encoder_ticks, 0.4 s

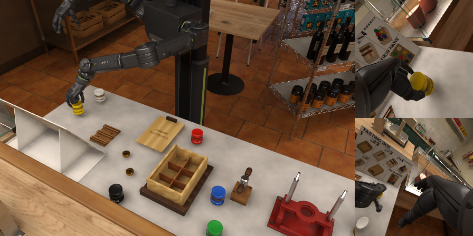R joints 144 33 -121 95 -77 68 -125, 547 -138 1187, 0 0 -100, 100 0 0, 81, tips 13 -10 103, 18 89 104, 3 90 105, -11 90 102, -24 88 86. L joints 90 4 -110 67 61 -56 73, 635 -52 860, 0 0 -100, -100 10 0, 31, tips 13 -9 105, 12 -67 105, 5 -38 53, -8 -34 48, -18 -35 43. Torso joints 671. Base. Camera 1064 1099 1712, -53 -55 -64, -72 69 1
3685,2426,674,3129,1173,2822,631,81,13,-10,103,18,89,104,3,90,105,-11,90,102,-24,88,86,3077,2090,800,2808,2740,1416,2882,31,13,-9,105,12,-67,105,5,-38,53,-8,-34,48,-18,-35,43,671,0,0,2048

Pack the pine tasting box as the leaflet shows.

3687,2425,671,3131,1174,2820,632,81,13,-10,103,18,89,104,3,90,105,-11,90,102,-24,88,86,3152,2315,783,3032,2737,1419,2873,16,13,-21,103,13,-55,103,5,-37,53,-8,-35,48,-18,-35,43,671,0,0,2048
